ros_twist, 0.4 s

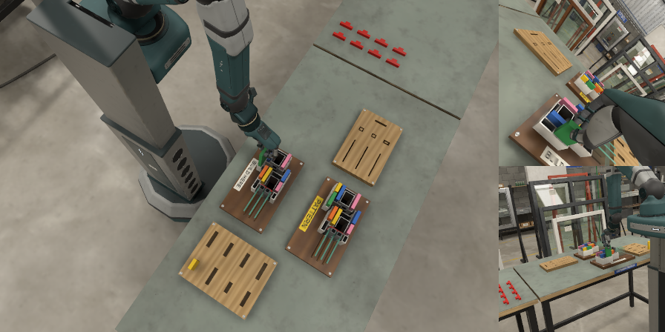R 24 -427 987, -7 0 -100, -1 -100 0, 6, tips 16 35 124, 22 55 125, 4 56 125. Base. Camera -350 -583 1960, 29 16 -94, 53 -85 2

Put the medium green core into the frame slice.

twist: {linear: {x: -0.013, y: -0.002, z: -0.027}, angular: {x: -0.01, y: 0.02, z: 0.00}}
gripper: {position: 0.000}
thumb: {thumb_x: 0.000, thumb_y: 0.000, thumb_z: 0.000}
index: {index_x: 0.000, index_y: 0.000, index_z: 0.000}
middle: {middle_x: 0.000, middle_y: 0.000, middle_z: 0.000}
cmd_vel: {linear: {x: 0.000, y: 0.000}, angular: {z: 0.000}}
